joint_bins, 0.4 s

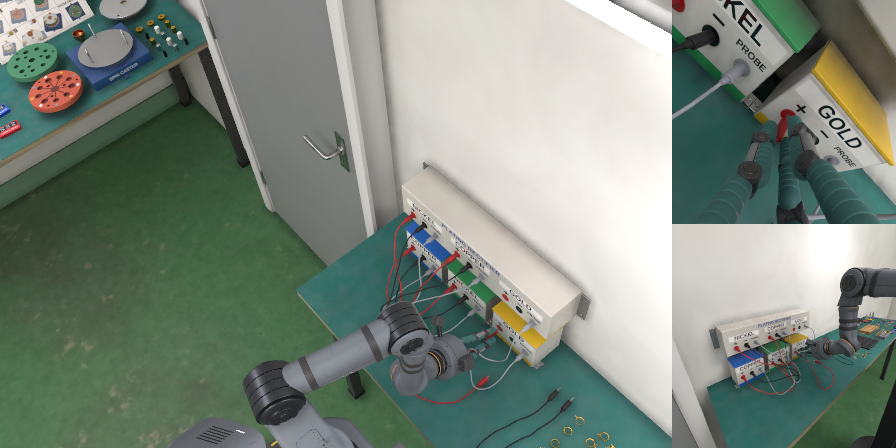R joints 1 103 79 109 10 -83 112, 153 -544 863, 1 -88 -47, 0 -47 88, 15. Torso joints 840. Base. Camera -430 100 2564, 53 -27 -80, -60 -79 -14

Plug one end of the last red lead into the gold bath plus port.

131 124 129 122 127 133 128 1 128 128 128 128
